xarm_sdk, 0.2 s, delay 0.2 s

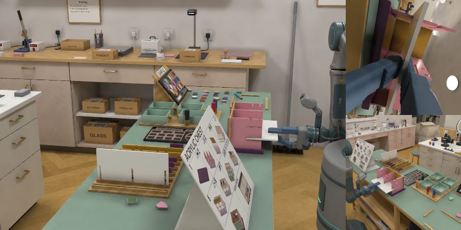R 365 -314 922, 99 13 1, 0 0 100, 4. Base. Camera 203 1395 1522, 30 -91 -30, -95 -31 -1
arm.set_servo_cartesian([364.7, -314.3, 922.4, 89.7, -0.2, 97.3])
arm.set_gripper_position(41)
base.move(0.0, 0.0, 0.0)

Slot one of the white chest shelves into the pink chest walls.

arm.set_servo_cartesian([401.7, -309.1, 922.3, 89.5, -0.1, 97.2])
arm.set_gripper_position(0)
base.move(-0.1, 0.2, 0.0)
